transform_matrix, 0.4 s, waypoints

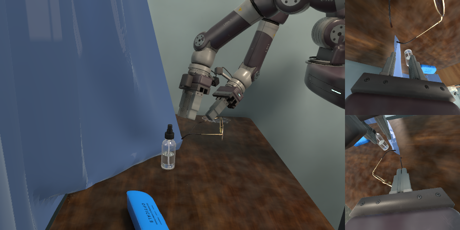R 467 -93 92, 63 49 -61, 47 -86 -21, 1. L 558 5 126, 23 34 -91, -52 83 18, 36. Camera 636 869 432, -4 -94 -34, -100 2 5
right matrix: 0.622 0.465 0.630 0.467 0.151 -0.861 0.486 -0.093 0.768 -0.207 -0.606 0.092; gripper: 0.001
left matrix: -0.820 -0.524 0.231 0.558 -0.437 0.833 0.338 0.005 -0.369 0.177 -0.912 0.126; gripper: 0.036

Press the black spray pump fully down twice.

right matrix: 0.622 0.466 0.629 0.467 0.152 -0.860 0.487 -0.093 0.768 -0.207 -0.606 0.092; gripper: 0.000
left matrix: -0.747 -0.612 0.260 0.563 -0.501 0.775 0.384 -0.008 -0.437 0.156 -0.886 0.113
